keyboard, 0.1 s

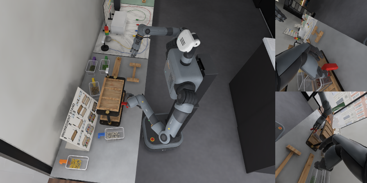R 24 1148 1151, -30 95 7, -22 0 -98, 44, tips 16 16 124, 26 77 125, 6 77 124, -13 41 66. L -16 1348 768, -34 94 4, -15 -1 -99, 44, tips 17 -16 123, 26 -76 125, 6 -77 125, -15 -77 121. Base. Camera 1462, 4 84 55, 100 -5 0

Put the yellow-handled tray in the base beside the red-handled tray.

R> x1 L> d9 r5 w1
